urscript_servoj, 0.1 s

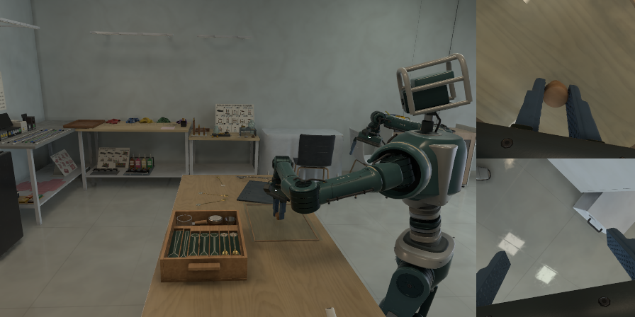R joints 139 89 -123 121 -82 90 114, 373 -375 1156, 21 11 -97, 97 13 22, 110. L joints 69 57 -72 106 -101 93 122, 446 270 1023, 1 0 -100, 97 -26 1, 25. Torso joints 501. Base. Camera -232 1335 1577, 62 -74 -25, -76 -65 2
servoj([2.4226, 1.5501, -2.1437, 2.1075, -1.4320, 1.5633, 1.9943]) # right
rq_move(0) # right
servoj([1.2048, 0.9870, -1.2497, 1.8530, -1.7652, 1.6310, 2.1377]) # left
rq_move(197) # left
set_torso([0.501])
set_base([0.000, 0.000, 0.0000])

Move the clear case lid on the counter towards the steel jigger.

servoj([2.4227, 1.5512, -2.1436, 2.1080, -1.4324, 1.5638, 1.9939]) # right
servoj([1.2013, 0.9865, -1.2507, 1.8524, -1.7681, 1.6278, 2.1375]) # left
rq_move(221) # left
set_base([0.000, 0.000, -0.0002])
